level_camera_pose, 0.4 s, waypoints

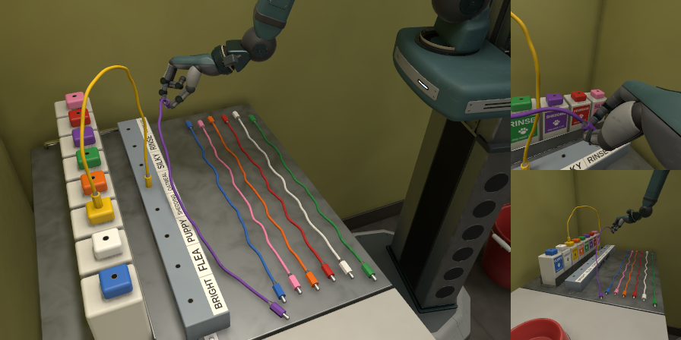R -190 519 876, -50 76 -41, -84 -30 46, 3, tips 13 34 124, 16 58 126, 7 45 63. Base. Camera 726, 1 64 77, 100 -1 0
R453630469450576459416470546003t500500500i500500500m500500500 B500500500

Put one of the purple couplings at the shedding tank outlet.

R449622459442558442422481559000t504514496i502487495
